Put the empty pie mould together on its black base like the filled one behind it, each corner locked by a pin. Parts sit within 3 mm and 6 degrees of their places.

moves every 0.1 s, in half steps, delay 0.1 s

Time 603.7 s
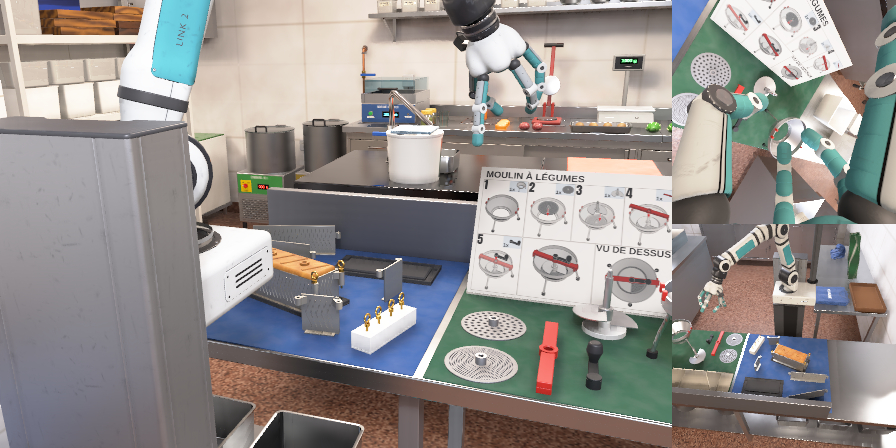C517 R578528526550582526577472442043t500464646i613463629m515521646r485521646l387463629e460454462

R467526601487470498500t500511500m498496500r502496500
R460528599487470498500t500511500m498497500r502497500
R454530594487470498500t500503499i500500501m498497499r502497499l500500501
R451528591487470498500t500512494i496501504m492489494r508489494l504501504
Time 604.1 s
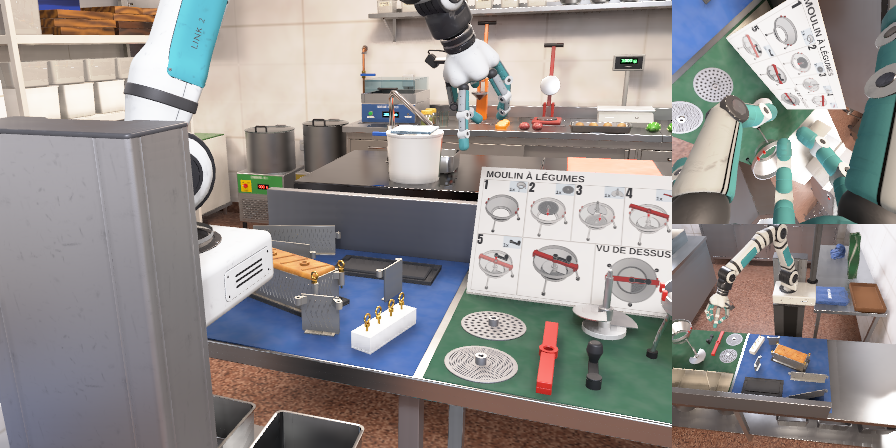C517 R570535548546584528587465464029t500476646i613463629m513518646r487518646l387463629e464456470

R446530588485470498500t500502500i499500500m500499500r500499500l501500500
R442532588485470498500t500503499m499498499r501498499
R437534583484470501500t500511494i499500501m494492495r505493495l501500501
R433534580484470501500t500499502i503499497m502503502r498503502l497499497
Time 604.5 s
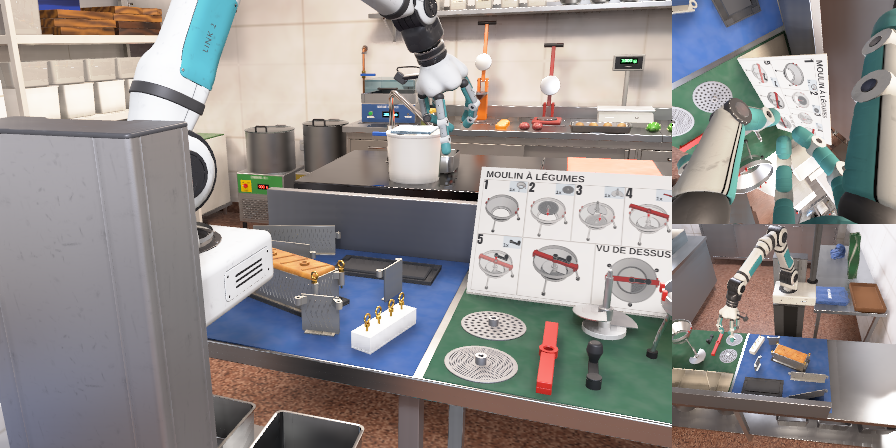C517 R558542567540587527591461488015t500483643i609464633m509512643r491512643l391464633e466460479

R430536576483470499500t500501500i503499497m499500500r501500500l497499497
R425536572483472499500t500506497i500501500m496495497r504495497l500501500
R422536568483472499500t500496502i504499496m503504502r497504502l496499496
R419536565483472499500i504499496l496499496
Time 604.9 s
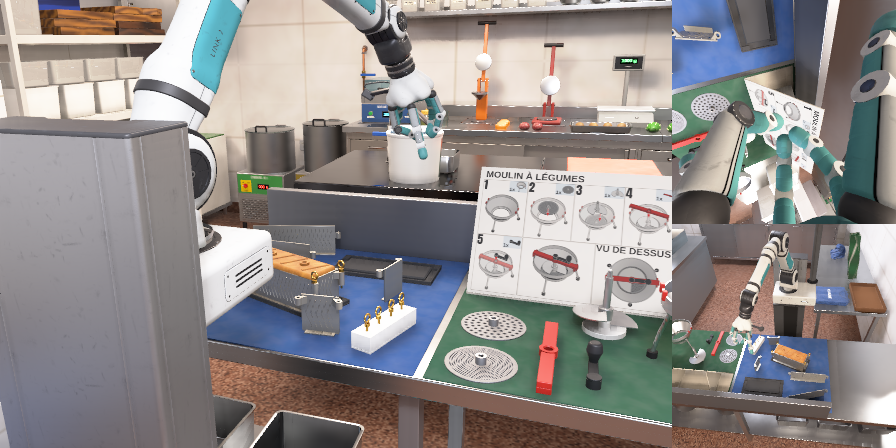C517 R542550583536590523591461513009t500487642i608465634m507510643r492510642l392465634e465463488

R417536559480470497500i505498495r495507504l495498495
R414536556480470497500i502499498l498499498
R411538553480472497500m501502501
R408538549478472496500
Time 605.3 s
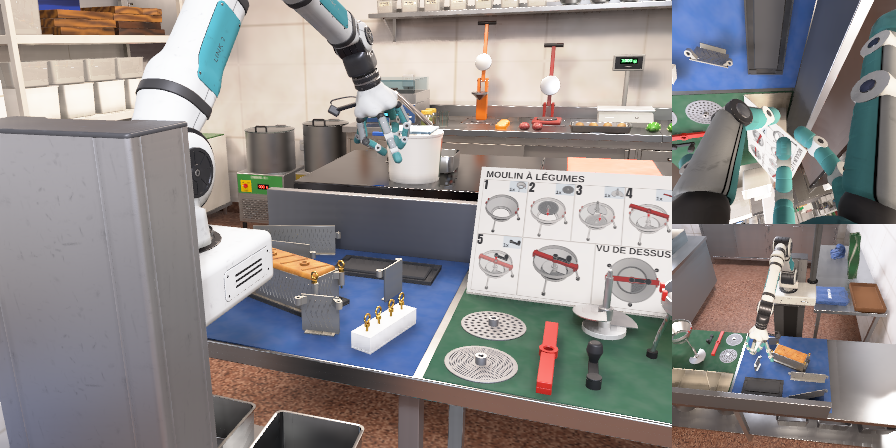C517 R524559596534593517585462538025t500479646i608465633m512516646r488517646l392465633e462468498

R406536544478472496500i504499496l496499496
R405536538480472495500
R402536535479472493500
R400536529477472492500
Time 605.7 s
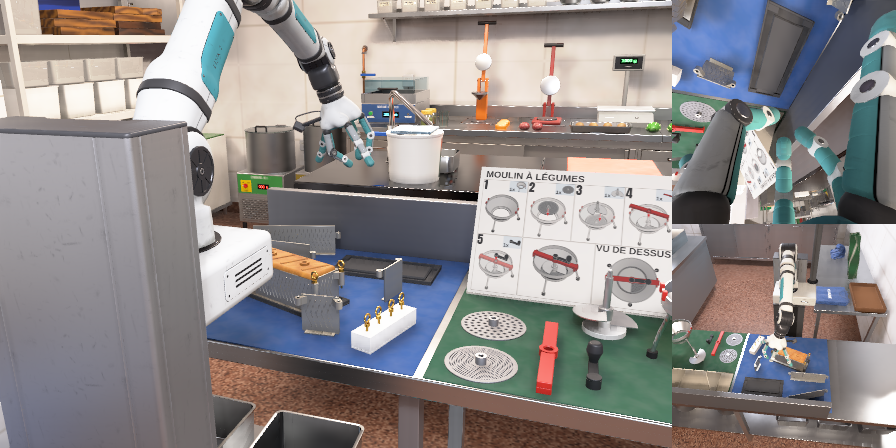C517 R504567605535593509573467560026t500479646i608465633m512517647r488517646l392465633e455473507

R400534527477470492500
R398534521477470492500
R397532517476472490500
R396532513476472490500
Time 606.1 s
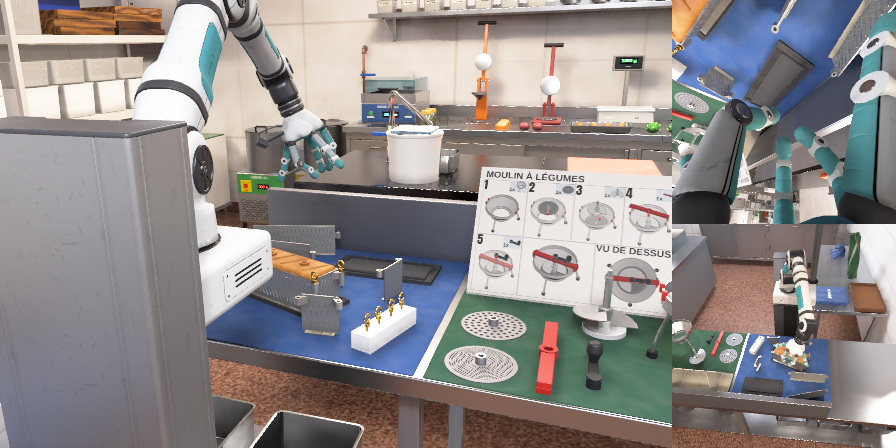C517 R482574610541591500556475579026t500479646i608465633m512517647r488517646l392465633e446479515

R395530510478472488500
R399528504480474487500
R408524499482476489500
R429518498485482492500
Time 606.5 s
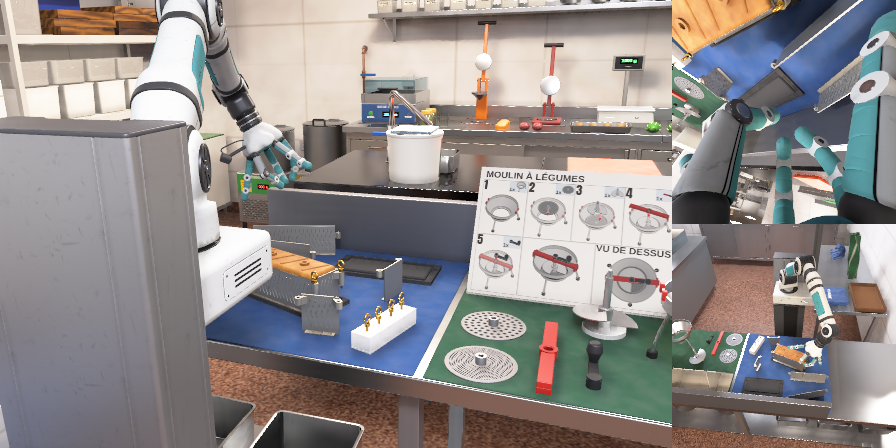C517 R460581612549587495537484591026t500479646i608465633m512517647r488517646l392465633e435486521

R451512497490488493500
R474504497494492495500
R491500496
hold
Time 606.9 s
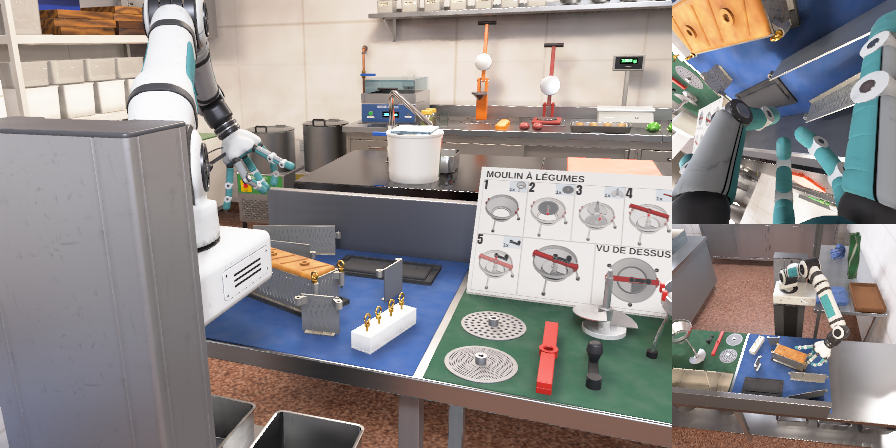C517 R453582612553585494531488594026t500479646i608465633m512517647r488517646l392465633e431488523

hold
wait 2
R503498495
R502496493
hold
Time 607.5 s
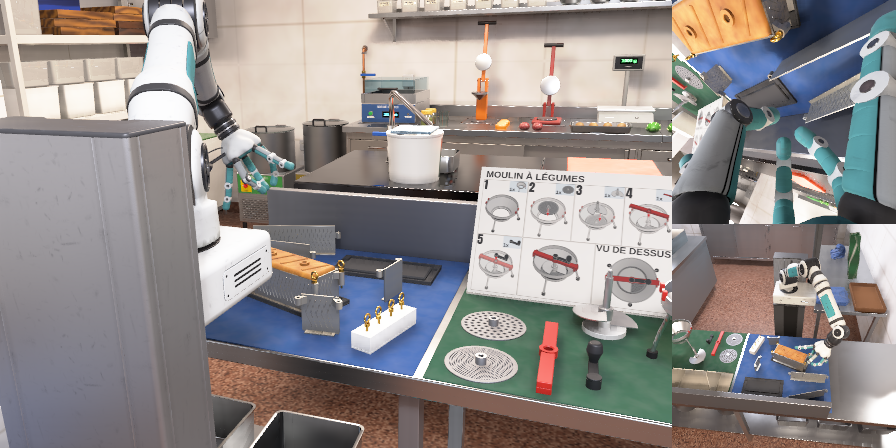C517 R453582612553585494531488594026t500479646i608465633m512517647r488517646l392465633e431488522

hold
hold
R501508498
R501520498
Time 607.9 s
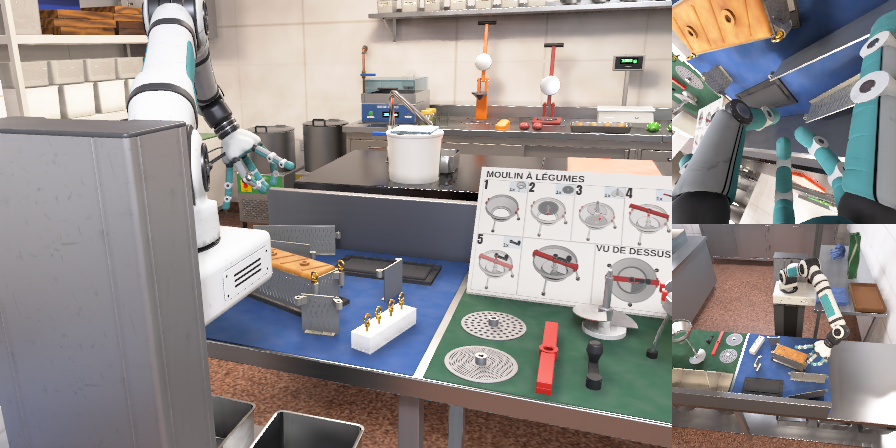C517 R453583612553585494531488594026t500479646i608465633m512517647r488517646l392465633e431488523

R501538498
R499554498
R499574498
R498584499
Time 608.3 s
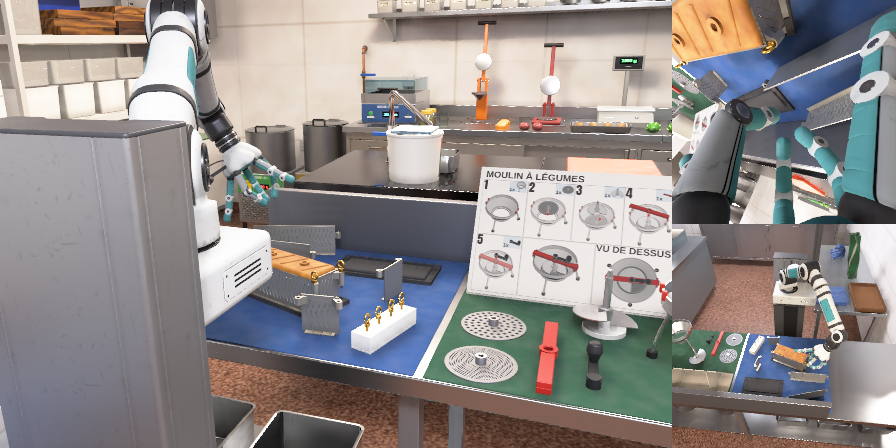C517 R453594612553585493531488594026t500479646i608465633m512517647r488517646l392465633e431493526

R499580498
R499566498501498502500
R499546498
R501528498
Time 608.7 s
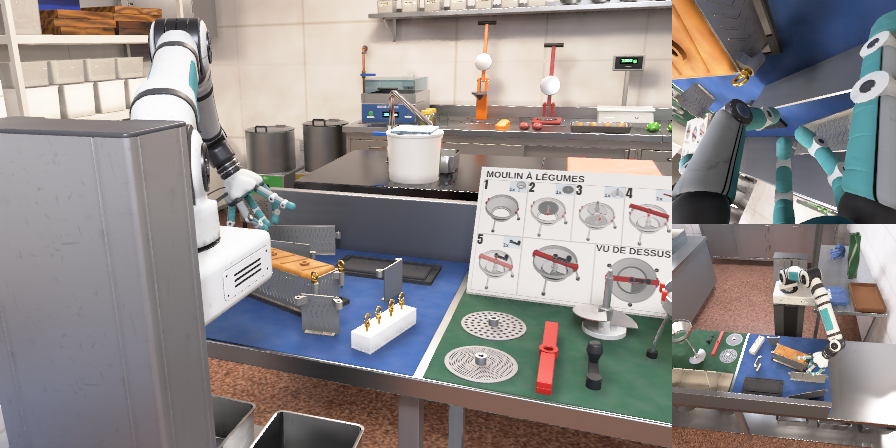C517 R453609612552585494530488595026t500479646i608465633m512517647r488517646l392465633e430501530

R501510498
hold
hold
R499508498t500501500m499499500r501499500
R499520498t500504500m497496500r503497500
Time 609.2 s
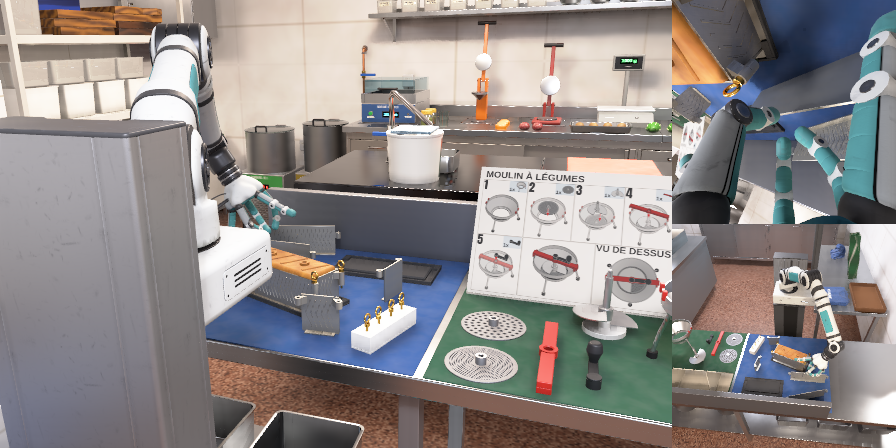C517 R453611612552585494530488595026t500479646i608465633m512517647r488517646l392465633e430502531

R501530498r503496500
R501530498t500504500m497496500r503496500
R501528498t500504500m497495500r503496500
R501520498t500504500m497496500r503496500
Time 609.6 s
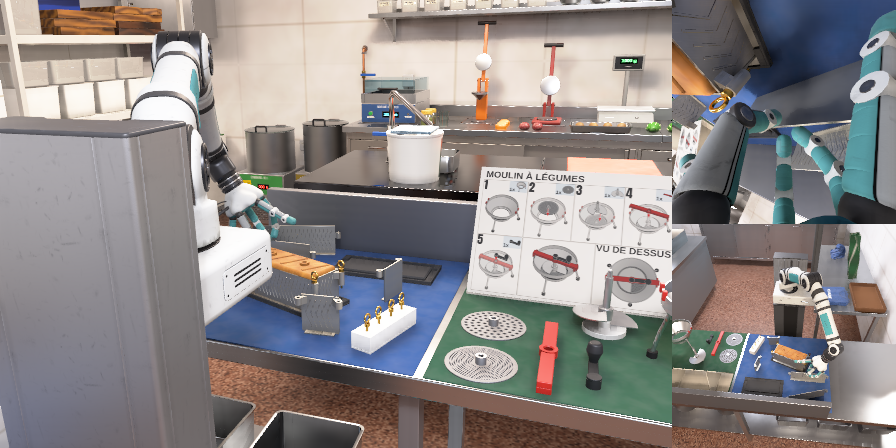C517 R453618612552585494530488595016t500483646i608465633m509513647r491513647l392465633e430507533

Rt500504501m497495500r503496500
Rt500504501m496495500r503496500
Rt500505500m496495500r503495500
Rt500506499m495494501r504495501
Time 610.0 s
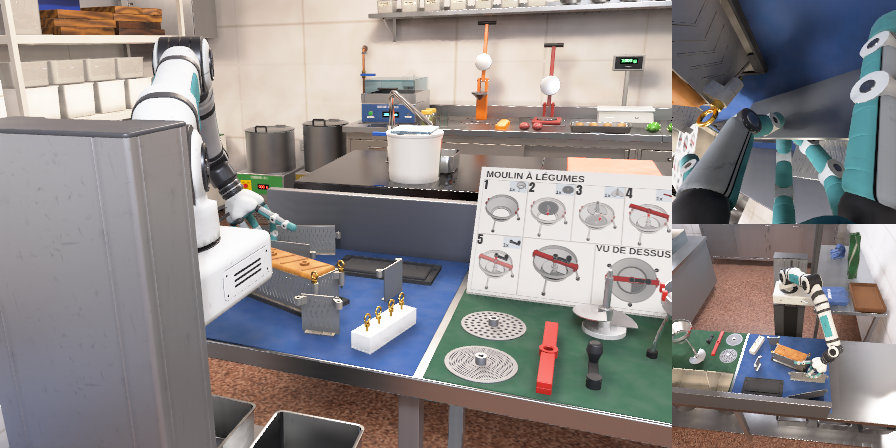C517 R453620612552585494530488595006t500489647i608465633m507508648r493509647l392465633e430507533

Rt500506499r505494501
Rt500507496m494493494r507493496
Rt500517487i502499499m487484484r512485485l498499499
R501500498t500527477i499500501m482477475r518478475l501500501
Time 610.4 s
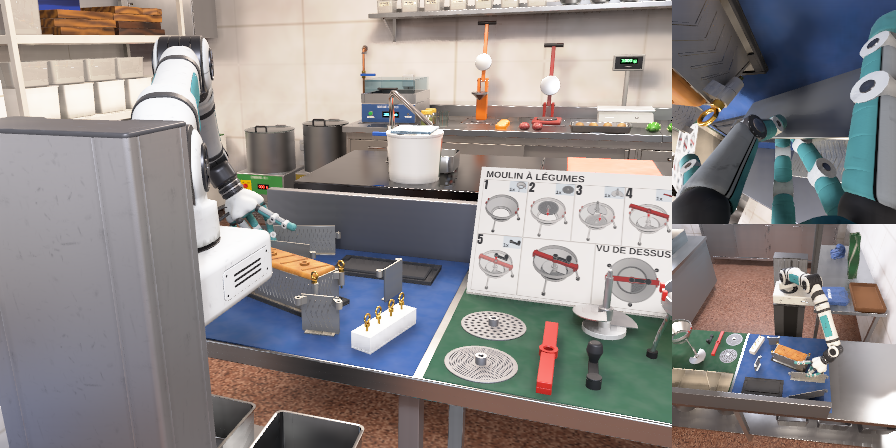C517 R453620612552585494530488595001t500492647i608465633m506506650r494506650l392465633e430507533

Rt500528476i495501504m481476475r518477475l505501504
Rt500526479i494502505m482476477r518477477l506502505
Ri494502505l506502505
Ri495502503l505502503
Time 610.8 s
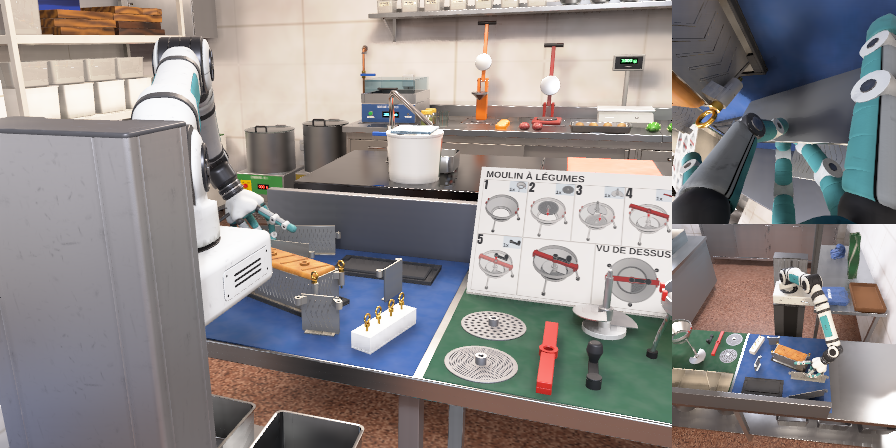C517 R453620612552585494530488595000t500494644i604466637m505506648r494506647l396466637e430508533

hold
R501494498i497501502l502501502
Ri494502504l506502504
hold
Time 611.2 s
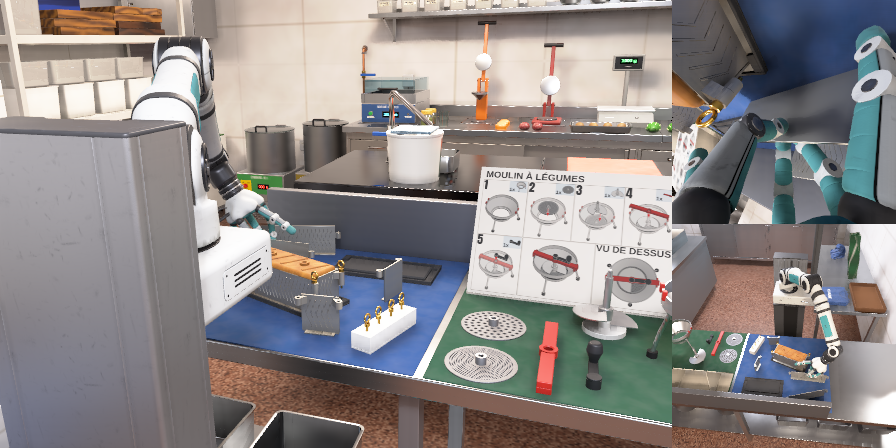C517 R453620612552585494530488595000t500494645i600468640m505506648r494506647l400468640e430507533

Ri496501502m481476477l503501502
hold
R501490498i499500500l501500500
R503478497i497501501l501500500
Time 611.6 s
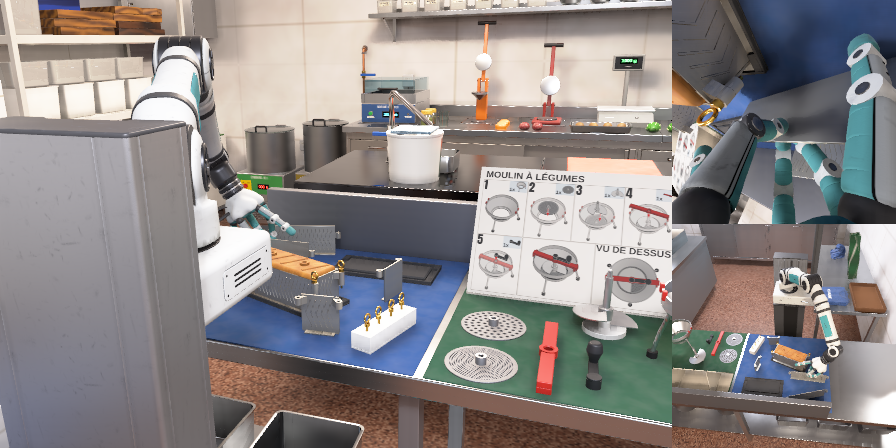C517 R453620612552585494530488595000t500494644i594469643m505506648r494506647l404469643e430507533

R523472500
R557474502502500499500i496501502l502501501
R589480506
R606484507502500499500i498501501l503501502
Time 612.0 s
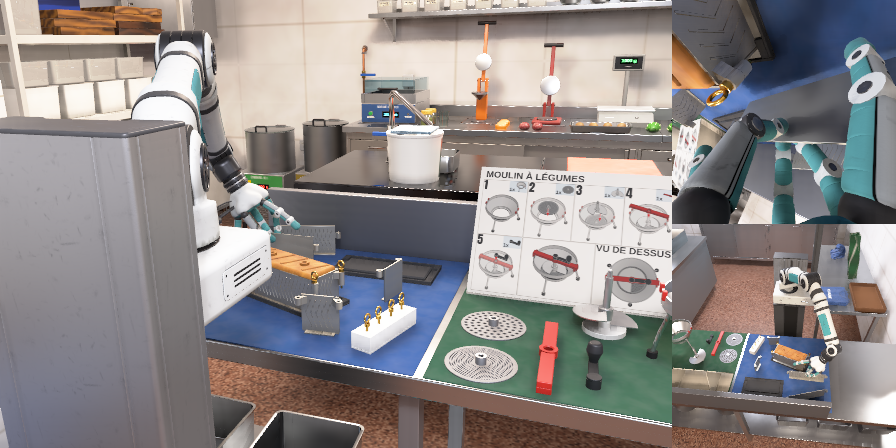C517 R460615613552585495530488595000t500494644i590470645m505506648r494506647l406470643e435504532

R612486507504498499500
R613486509
R610486508
R611486510504500499500l499500499
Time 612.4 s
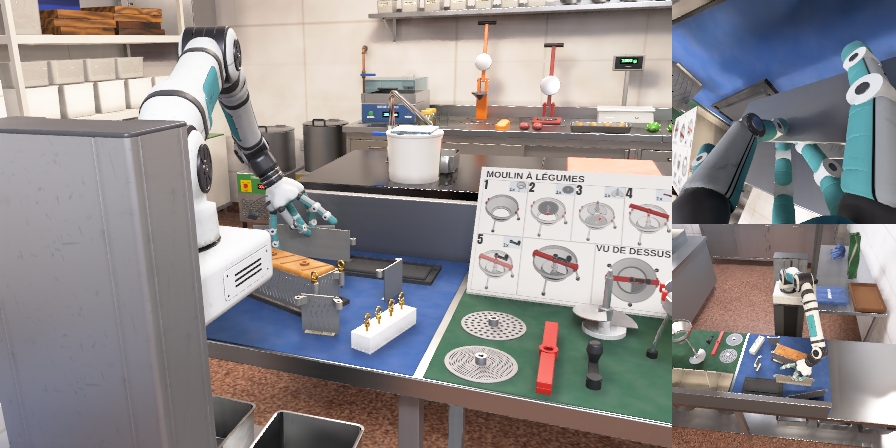C517 R484613615553585496529486595000t500494644i589471645m505506648r494506647l409470645e447504532

R613486509
R612486507504498499500
R612486507l502500501
R612486507503498497500
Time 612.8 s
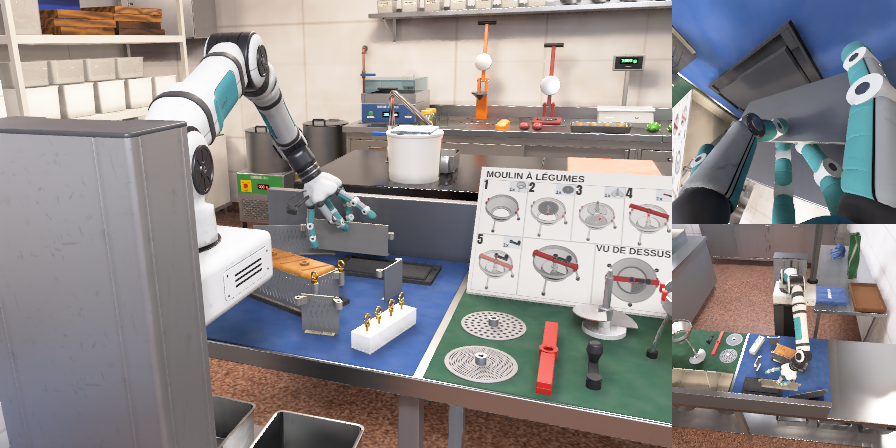C517 R508610618553585498529484594000t500494644i589471645m505506648r494506647l408470644e458508531

R609488508
R600488507504498499500
R574498504
R540512501
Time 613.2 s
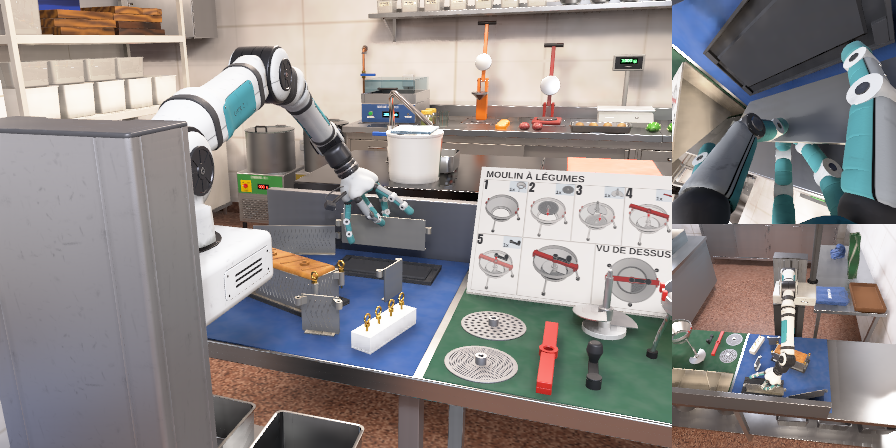C517 R530609620553585500528482595000t500494644i589471645m505506648r494506647l410470645e467515531

R512518499
R501508498
hold
R499496498502500499500
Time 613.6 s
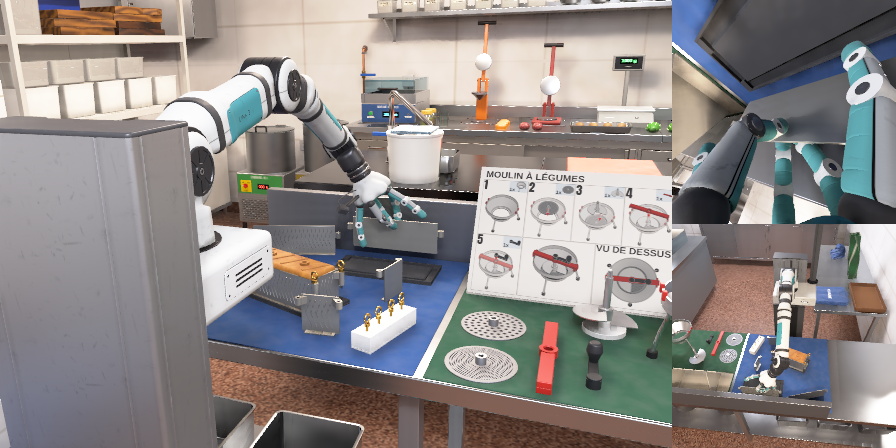C517 R533611620554584500527482594000t500494644i589471645m505506648r494506647l410470645e468517531

hold
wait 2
R501498496
R499500496
hold
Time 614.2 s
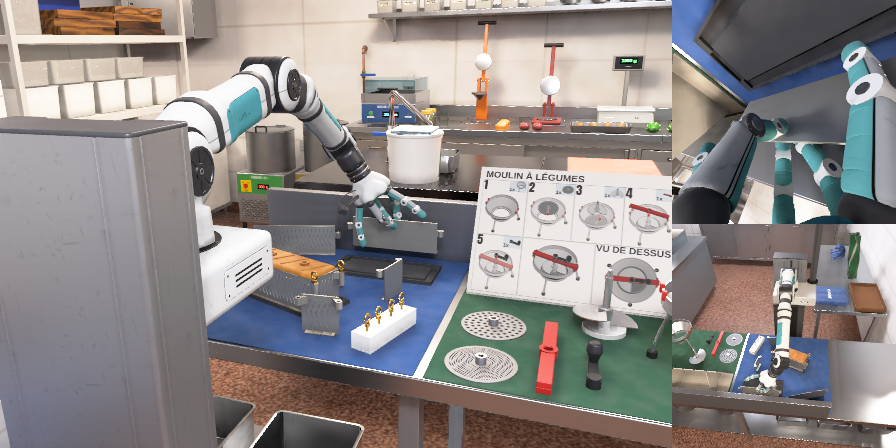C517 R533611620554584501527481594000t500494644i589471645m505506648r494506647l410470645e468517531

hold
hold
R498502486501500502500
R493508475501500504500
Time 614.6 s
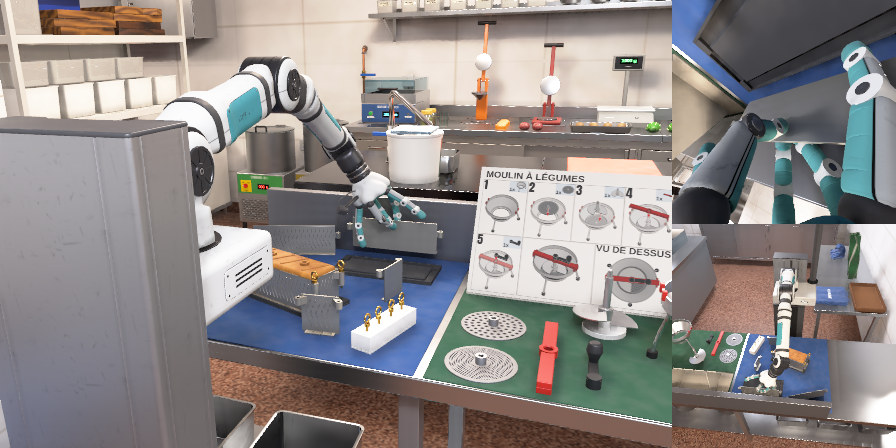C517 R533612620553585501527482594000t500494644i589471645m505506648r494506647l410470645e468516531

R491512467504500505500
R491516467504498505500
R494520479
R497520490
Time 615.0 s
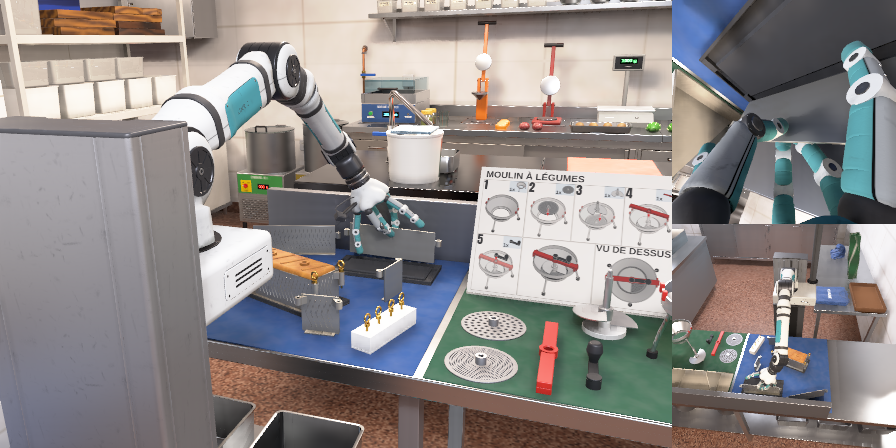C517 R531616614551586503527481594000t500494644i589471645m505506648r494506647l410470645e468511529

R503512495m480477477
R507504496499500498500
R503504497499500496500
R499508498499500496500
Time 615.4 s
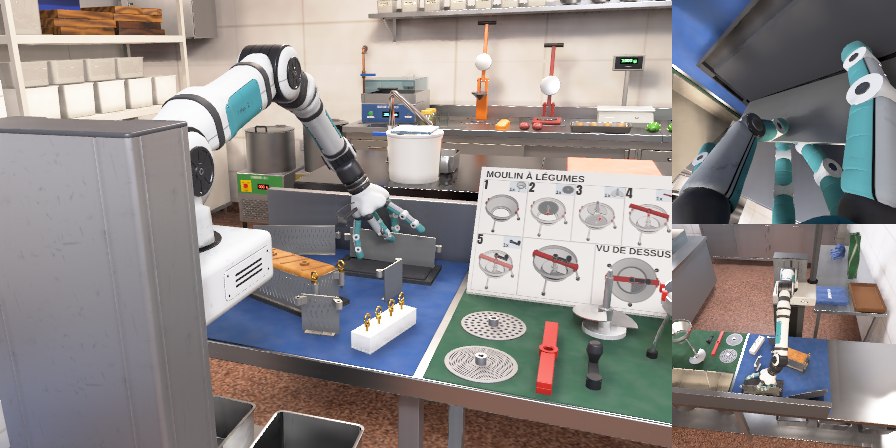C517 R531618614552585503527481594000t500494644i589471645m505506648r494506647l410470645e468512530

R499508498499500496500
R501504498
R503502497
hold
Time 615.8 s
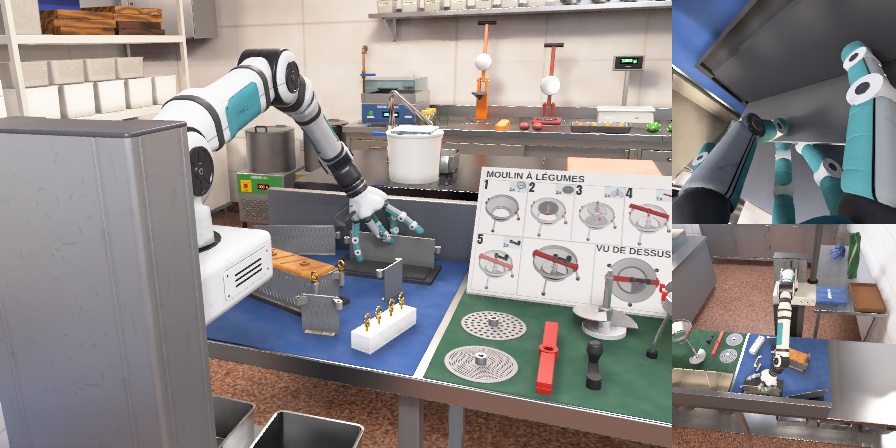C517 R531620614554584502526481595000t500494644i589471645m505506648r494506647l410470645e468514530

hold
Rt500519486m485482484r514482484
Rt500507496m494493495r505493495
Rt500499500m500500499r500501500
hold
Rt500499499m500500499r500500499
Rm500500499r500500499
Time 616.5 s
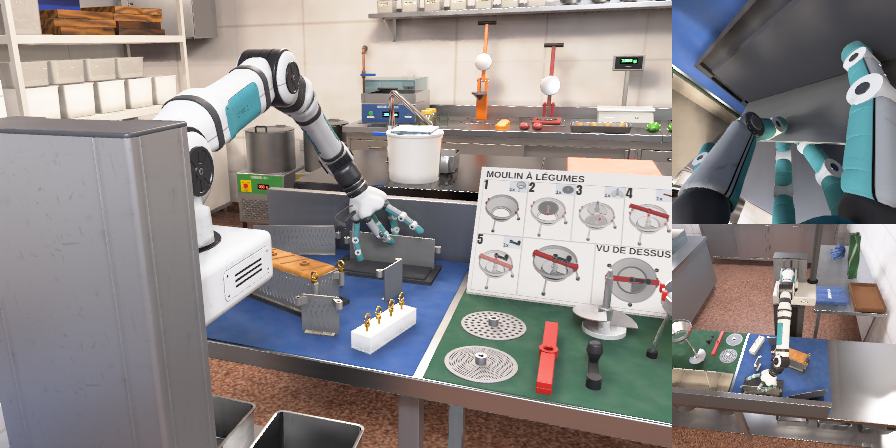C517 R531620614554584502526481595003t500492645i589471645m507508648r493509648l410470645e468514530

Rt500498499m501502499r499501499
Rt500492500i508497496m504506499r497505499l492498496
Rt500486501i514496492m505508499r495507499l487496492
Rt500488502i513496492m505507500r495507500l484495489
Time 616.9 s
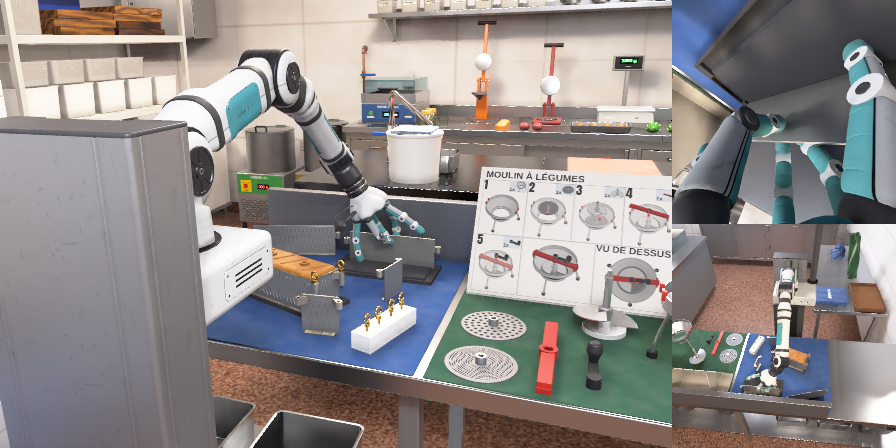C517 R531620614553584502527481595015t500484645i595469642m510513647r491512646l404469642e468514530

Rt500494502i519494485r497505500l486496489
Rt500500501i514495489m501502500l490497492
Ri508497493l493498495
Ri502499498
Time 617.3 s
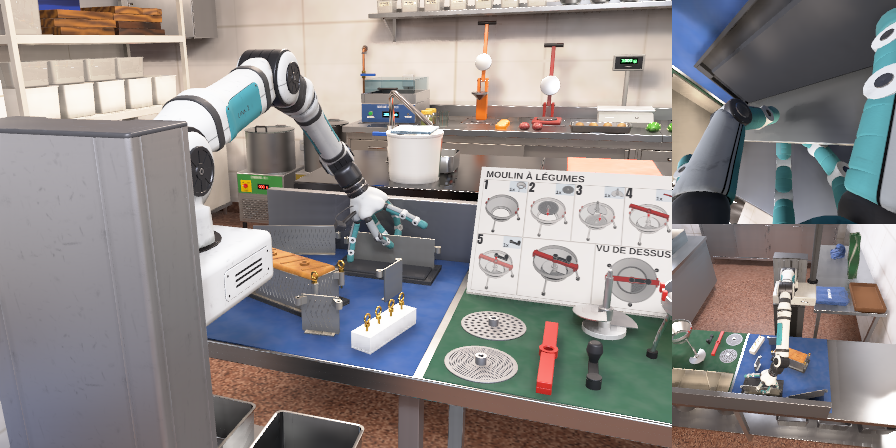C517 R531620614553584502526481595025t500479646i613463629m512517647r488517646l389464631e468514530

R501494498
R501484498l500500499
R498474499l498499498
R479464506498498501500l497499497
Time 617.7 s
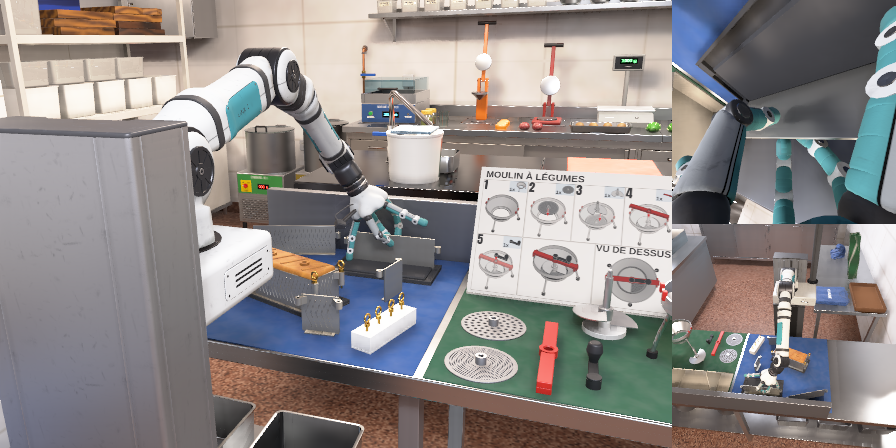C517 R531617614554584502526481595025t500479646i612463629m512517647r487517646l390464632e468512530

R454460515498496499500
R429468529498492499500l498499498
R411480536498490501500
R403488538498488501500
